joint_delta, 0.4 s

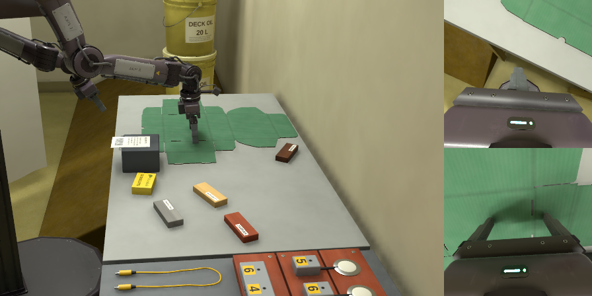R joints 16 1 -6 62 -3 -74 30, 539 -204 18, 8 -3 -100, -36 -93 0, 110. L joints -29 9 -44 105 46 -41 -2, 302 59 52, 50 0 -86, 1 -100 0, 0. Torso joints 903. Base. Camera -217 -1753 776, 44 79 -43, 88 -48 3

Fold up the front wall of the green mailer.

R502499495479503518501500 L504477474414496605543500 B500500500
